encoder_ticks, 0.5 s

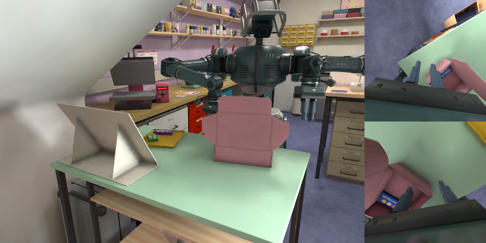R joints 91 42 -102 110 -94 79 -75, 421 -153 116, 1 0 -100, -59 -80 -1, 65. L joints 92 58 -87 119 83 -88 98, 434 229 202, 20 1 -98, 58 -81 11, 24. Torso joints 406. Base. Camera 1531 104 484, -90 -34 -28, -34 94 -2
3082,2524,889,3304,981,2946,1199,65,3091,2706,1056,3404,2987,1044,3158,24,406,0,0,2048

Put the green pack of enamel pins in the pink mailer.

3061,2761,881,3368,946,2937,1420,65,3092,2705,1056,3404,2987,1043,3159,24,406,0,0,2048
